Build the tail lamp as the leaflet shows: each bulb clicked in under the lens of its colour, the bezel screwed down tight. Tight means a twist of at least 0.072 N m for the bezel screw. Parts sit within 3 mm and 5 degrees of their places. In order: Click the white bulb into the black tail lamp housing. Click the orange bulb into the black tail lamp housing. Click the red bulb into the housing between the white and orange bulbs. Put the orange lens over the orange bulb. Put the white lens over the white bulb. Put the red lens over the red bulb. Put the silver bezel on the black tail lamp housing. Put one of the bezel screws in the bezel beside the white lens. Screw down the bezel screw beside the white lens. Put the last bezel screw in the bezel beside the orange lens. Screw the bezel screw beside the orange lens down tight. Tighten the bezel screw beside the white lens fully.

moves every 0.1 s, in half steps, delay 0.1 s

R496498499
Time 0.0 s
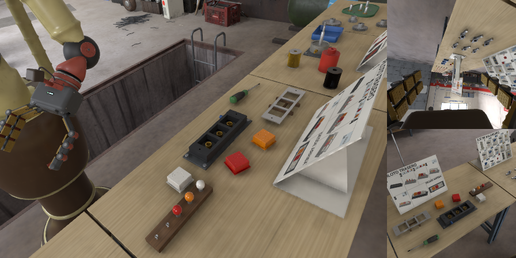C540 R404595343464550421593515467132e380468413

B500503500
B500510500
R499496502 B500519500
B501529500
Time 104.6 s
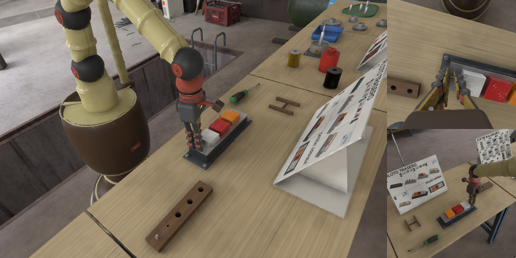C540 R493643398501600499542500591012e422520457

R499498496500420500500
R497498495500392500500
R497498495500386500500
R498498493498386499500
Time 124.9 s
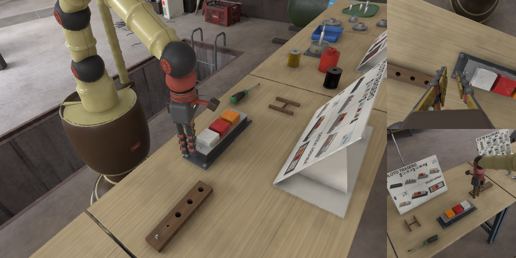C540 R488635384501600500525500597022e420520454

R461498399498438501500
R461496399498434499500
R461496399498432499500
R464496397498432499500
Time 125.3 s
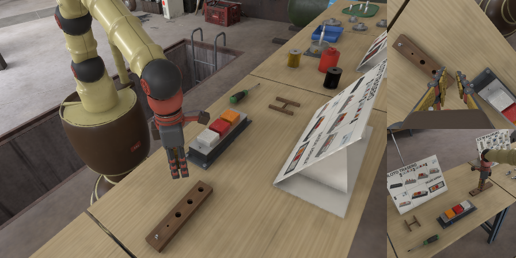C540 R480635363501600501481499598022e420525442

R463498399496432501500
R463498399496436501500
R462500401498440501500
R465512406498450499500
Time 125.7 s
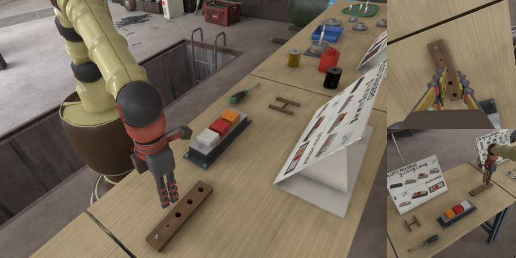C540 R473635342501600500439500579022e419532430

R470528418498458499500
R481538451498474499500
R493536481498486501500
R499520502
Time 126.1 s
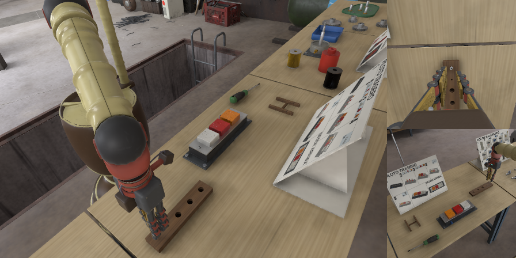C540 R467641327501600501421500561022e419541418

R501504504
hold
hold
hold
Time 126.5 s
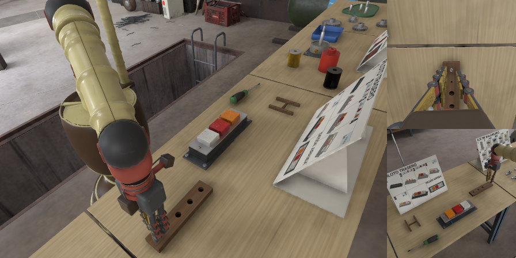C540 R467643327500600500420500560022e420543417

hold
R500496506
R502496507
hold
hold
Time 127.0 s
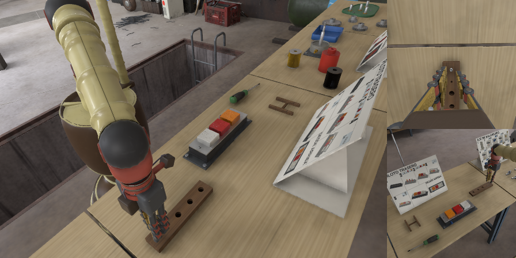C540 R467643328500600500420500560022e420542417

hold
R498510501
R498524501
R497528503
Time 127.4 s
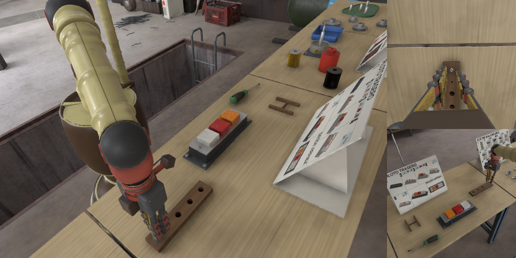C540 R467645327500600500420500560022e420543417

R499520502
hold
R499500504
hold
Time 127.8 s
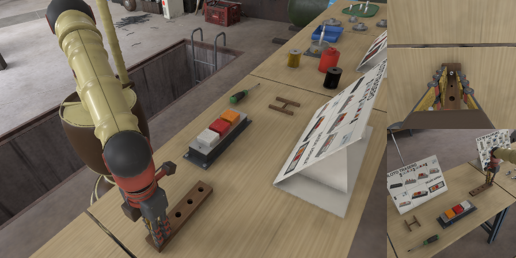C540 R467649327500600500420500560022e420544416

hold
R501496502500500500486
hold
hold
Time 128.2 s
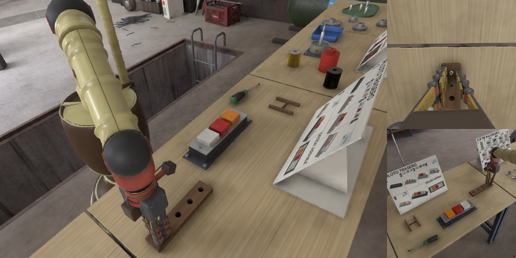C540 R467649327500600500420500560022e420544416

hold
hold
hold
hold
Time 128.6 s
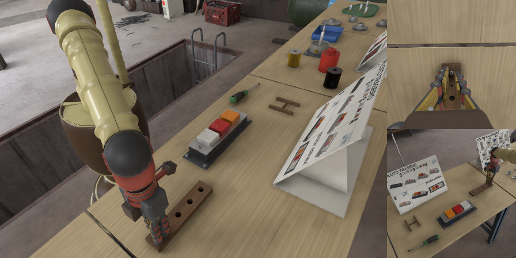C540 R467649327500600500420500560009e420544416

R499496504500500500497
hold
hold
R499494502
R499484502
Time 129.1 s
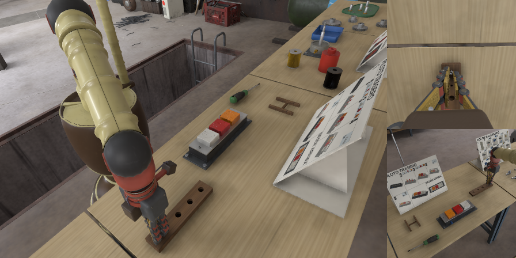C540 R467649328500600500420500560008e420544416

R499472502
R499460502
R499458504
R499470504
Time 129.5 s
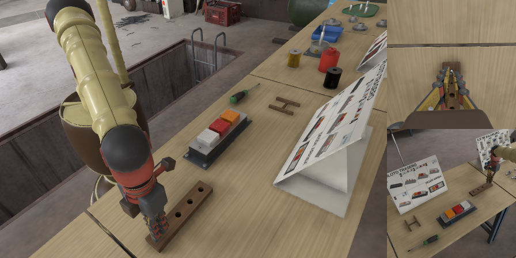C540 R467645327500600500420500560008e420543417

hold
hold
hold
R502474509498496499500
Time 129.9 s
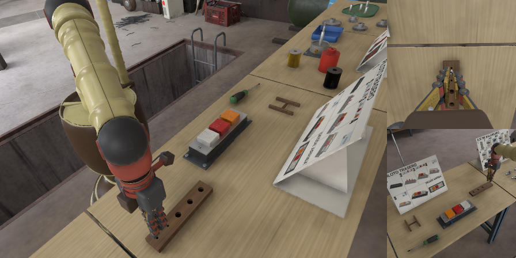C540 R467642327500600500420500560008e420542418

R508452521498492499500
R523440549500486500500
R537452578500480500500
R549468596500474500500
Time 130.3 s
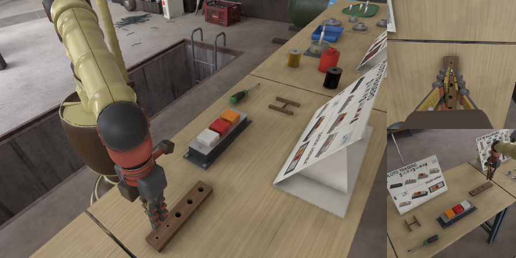C540 R469635332501600499417501556008e419537422

R551482603500472500500
R552492605502468501500
R553494603502466501500
R552496605502464501500
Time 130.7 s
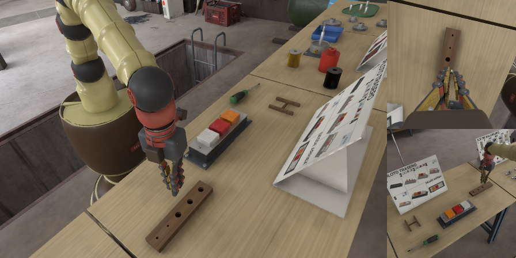C540 R480631351501600499408501538008e421529435

R553496603500462500500
R551496603501460498500
R551496603502458499500
R551496603502458501500
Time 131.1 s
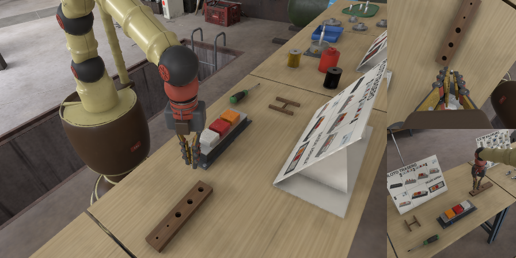C540 R491631372500600499401501512008e423524446

R551498603500460500500
R551498603500460500500
R551498603502460499500
R552496601502460499500
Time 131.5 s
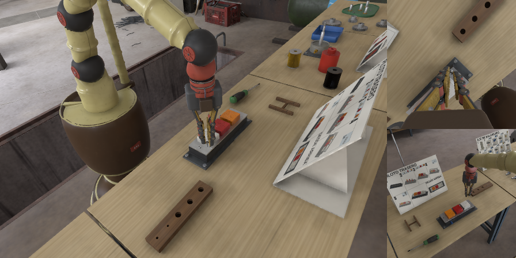C540 R503631393500600498401500483008e426521456

R550496600502460501500
R550496600500462500500
R552496601501466498500
R550496600502468499500
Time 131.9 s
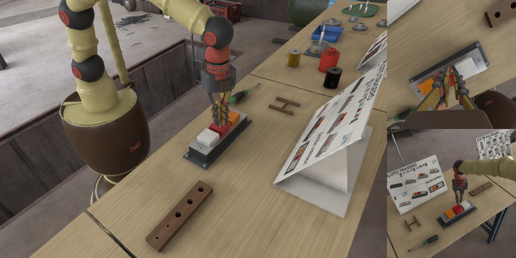C540 R514631414500600499410499456008e429520464

R550496600502470499500
R548502598502474499500
R546508591502478499500
R530522561502486501500
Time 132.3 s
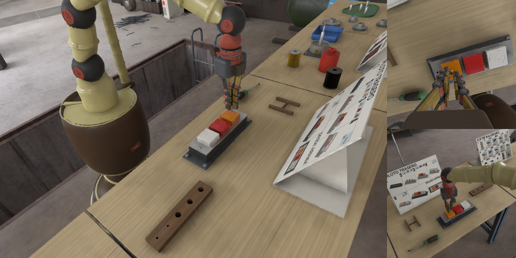C540 R525631435500600499421500438008e433521471

R513532527500494500500
R501524504501498498500
R496506499
Re512498495
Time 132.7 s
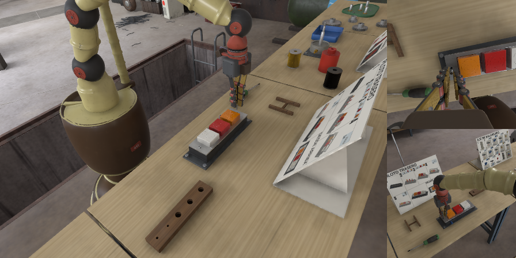C540 R530637443500600499426499433008e438523473

R496496501
hold
hold
R498502499
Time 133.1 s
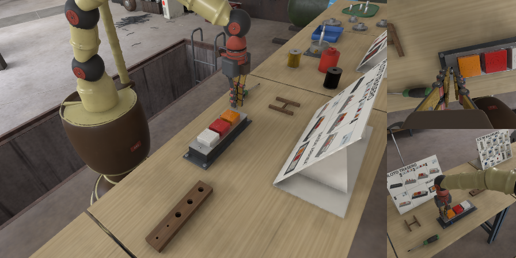C540 R530636443501600499426500433008e437522473

R500506500
R500508500
R500508500
R498508499
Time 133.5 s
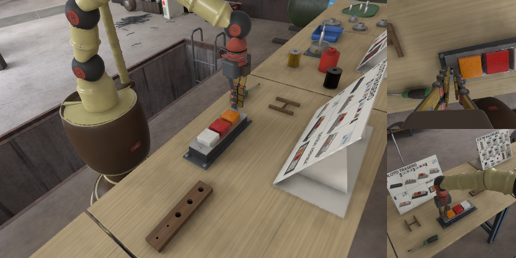C540 R530638443501600499426500433008e438523473

R498508499
R496506499
R498496499
hold
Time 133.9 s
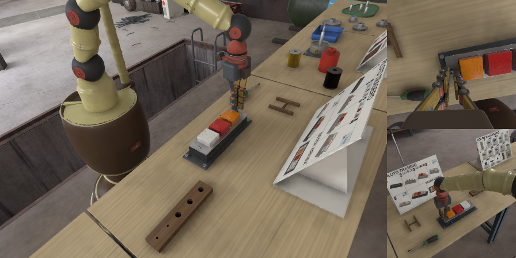C540 R530640443501600499426500433008e439523473

hold
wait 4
R498496501
R498494501
hold
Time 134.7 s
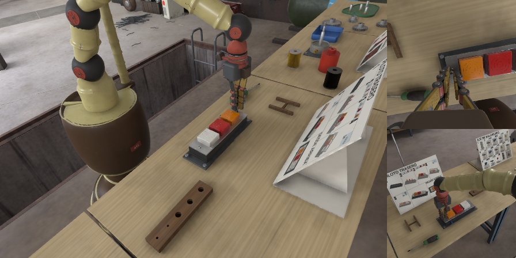C540 R530640443501600499426500433008e439523473

hold
R498498499
R498500499
R498502499
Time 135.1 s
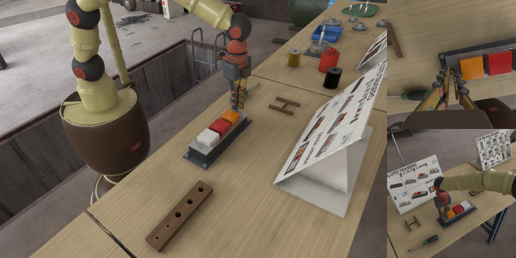C540 R530640443501600499426500433008e439523473

R498496499
hold
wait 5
R494496498
R490494497
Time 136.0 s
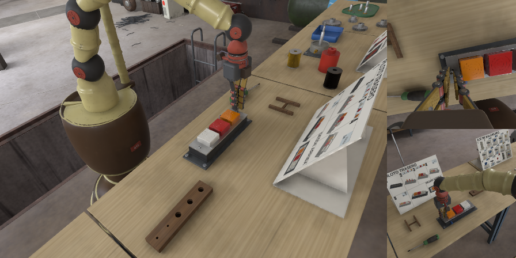C540 R531640443501600499426500433008e439524473

R490492497
hold
R496498499
R498502499
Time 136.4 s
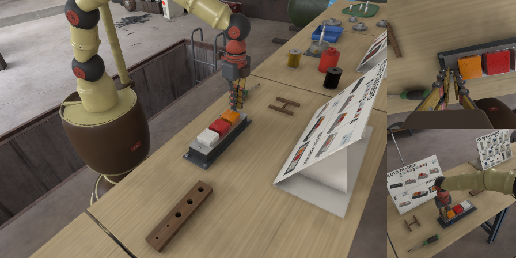C540 R529639443501600499426500433008e438523473

R498504499
R498502501
R498496501
hold
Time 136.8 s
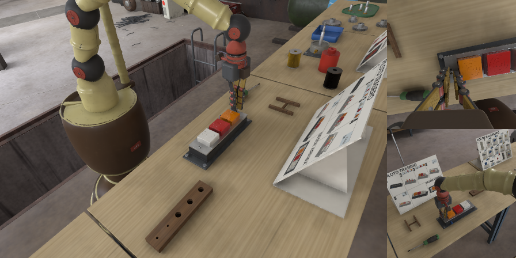C540 R530640443501600499426500433008e438523473

R498498499
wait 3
R498498501
R499496504
R499494504
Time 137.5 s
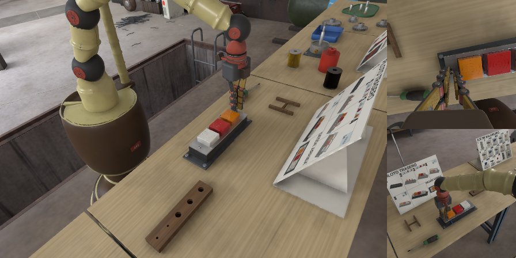C540 R530640443501600499426500433008e439523473

hold
hold
R496498499
R498500499
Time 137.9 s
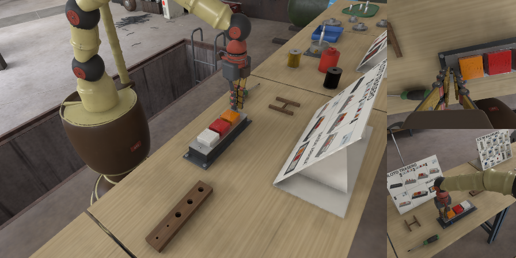C540 R530639443501600499426500433008e438523473

R498502499
R498496499
R498498501
hold
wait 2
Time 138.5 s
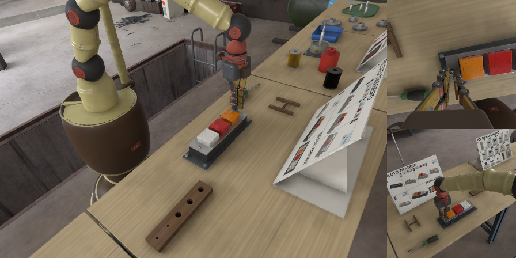C540 R530640443501600499426500433008e439523473

hold
hold
R498498499
R499496496
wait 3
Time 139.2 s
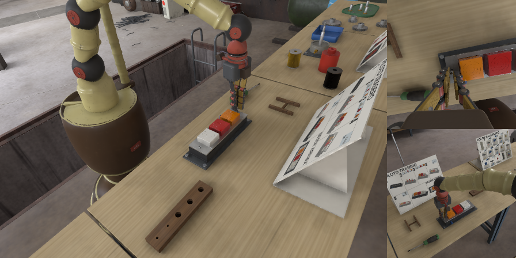C540 R530640443501600499426500433008e439524473

R498498499
R498502499
R496504499
R496502501
R494500500
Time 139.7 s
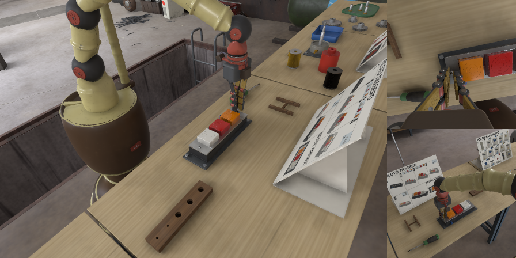C540 R530641443501600499426500433008e439524473

R494500498
R496502499
R498506499
R498506499
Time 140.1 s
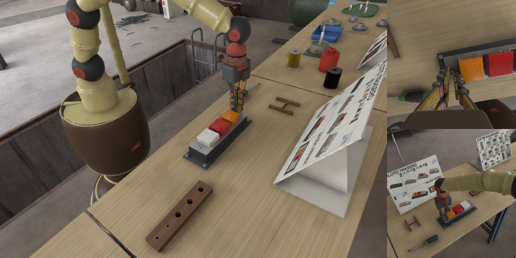C540 R530641443501600499426500433008e439524473

R498502499
R498496499
R499496502
hold
hold
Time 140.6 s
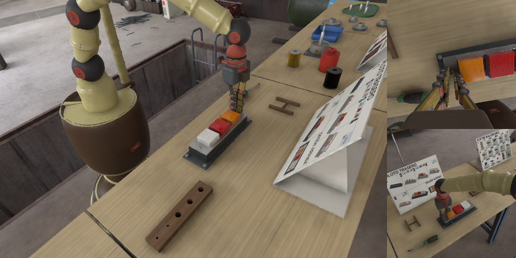C540 R530643443500600499426500433008e440524472

hold
hold
R501496502502546499500
R506496502502592499500
R506496502501616498500
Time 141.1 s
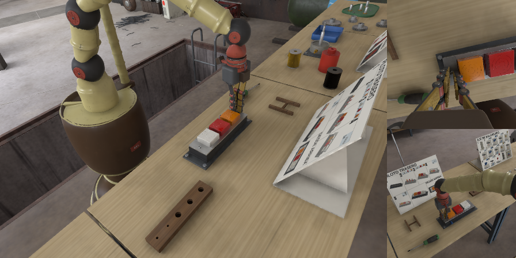C540 R530643443500600499419500441008e440524472

R508496502501620498500
R508496500501620498500
R509496498501620498505
R507496498501618498500
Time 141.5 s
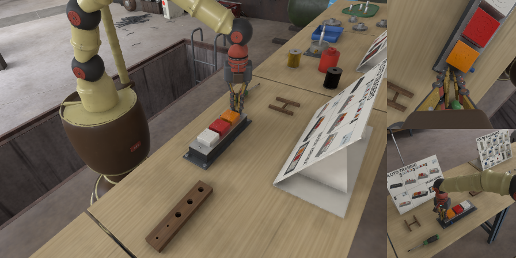C540 R531643443500600499402500520008e441525472

R507496496501612496500
R505496497501574496500
R502498499501522498500
R496498501500458500500
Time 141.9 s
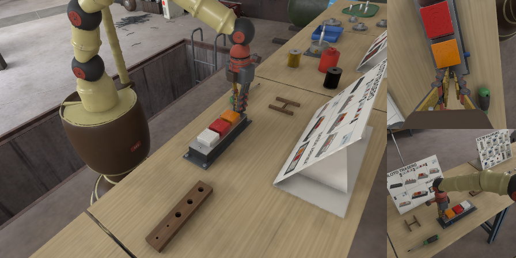C540 R532642442500600500439500579013e442526472

R491496502498412499500
R491494503499388498500
R491494502500382500500
R492496500500380500500
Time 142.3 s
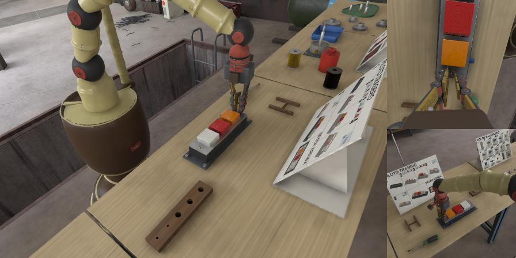C540 R532643443501600499409501541013e441525472

R492498500500382500494
R490496497500382500500
R492496498499390502500
R495496496500428500500
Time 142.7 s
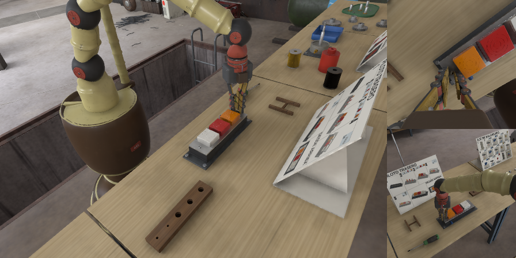C540 R530643443501600500409501460012e440525472

R500496500500478500500
R501496502500542500500
R503496503500590500497
R505496504501614498500
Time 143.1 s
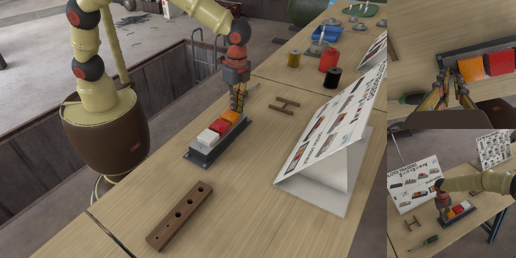C540 R530643442500600500419500442008e440525472

R506496502501620498500
R508496500501620498500
R508496500501620498505
R507496498501622498500
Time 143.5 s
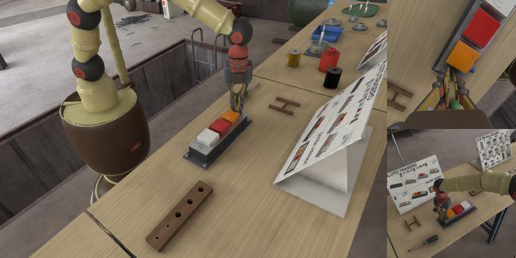C540 R531643443500600500402500519008e441525472

R507496498499614498500
R505496497499574498500
R504496499499524496500
R499496502501460498500
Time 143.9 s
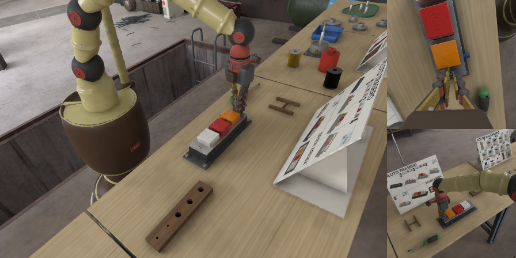C540 R532643442500600499438500579010e442526472

R493496504500412500500
R491494503500388500500
R489496501500382500500
R490496499500382500500
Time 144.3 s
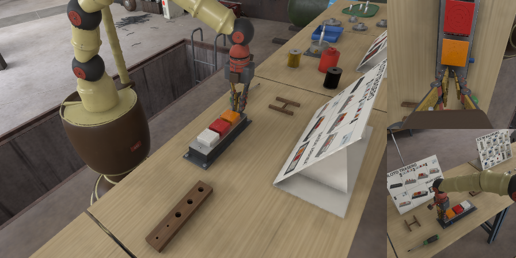C540 R532643443500600499409501541013e441525472

R490498497500382500494
R492496498500382500500
R492496498498390499500
R494496498498428499500
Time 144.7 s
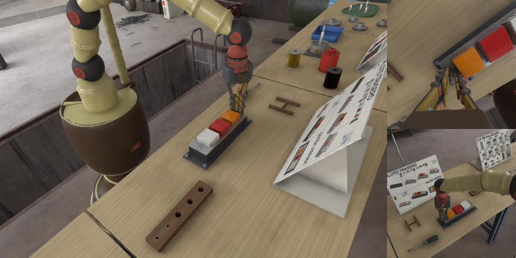C540 R530643443501600500409500460013e440525472

R496496499500478500500
R499496502500540500500
R503496503500590500500
R505496504501614498500
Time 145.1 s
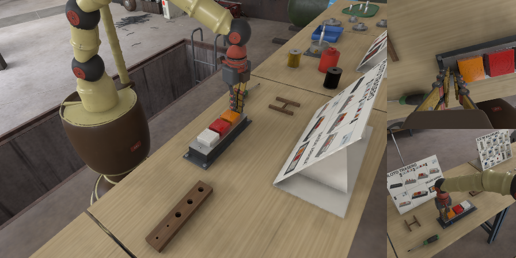C540 R530643442500600499419500442008e440525472

R505496504502620499497
R508496502502620499500
R508496500501620498505
R508496500501620498500
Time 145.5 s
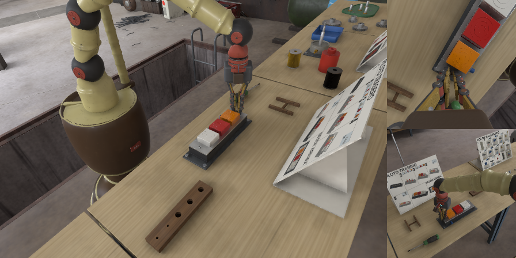C540 R531643443500600500402500519008e441525472

R507496498501612496500
R507496498501574496500
R501498498501524498500
R493496502500460500500
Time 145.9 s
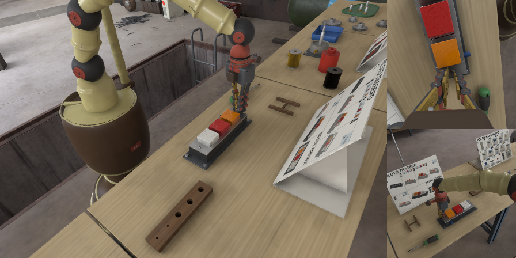C540 R532643442500600500439500579013e442526472

R491496503498410499500
R491496503498386499500
R491496502500382500500
R492496500500382500500
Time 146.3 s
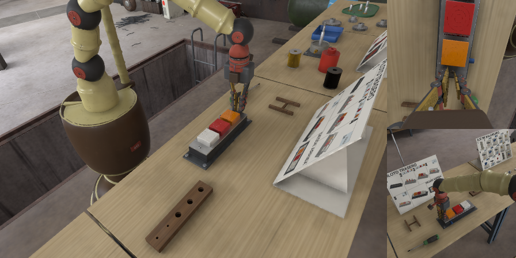C540 R532643443501600499409501541013e441525472

R492496500500382500494
R490496497500382500500
R493496496500390500500
R495496496500428500500
